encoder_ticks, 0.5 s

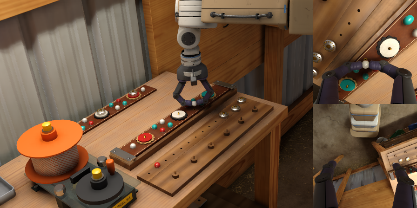R joints 136 -11 -99 91 -69 44 107, 284 16 303, 0 0 -100, 0 100 0, 126, tips 0 -74 146, 0 74 147. L joints 89 43 -109 71 -71 5 9, 439 409 42, 0 0 -100, 34 94 0, 11, tips 0 15 129, 0 -12 130. Torso joints 579. Base. Camera -618 887 717, 83 -28 -49, -37 -92 -11
3593,1924,927,3087,1257,2546,3266,126,0,-74,146,0,74,147,3064,2542,810,2856,1238,2110,2148,11,0,15,129,0,-12,130,579,0,0,2048

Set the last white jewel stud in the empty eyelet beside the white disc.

3593,1924,927,3088,1257,2546,3266,126,0,-74,146,0,74,147,3040,2535,807,2840,1261,2104,2142,0,0,10,127,0,-3,125,579,0,0,2048
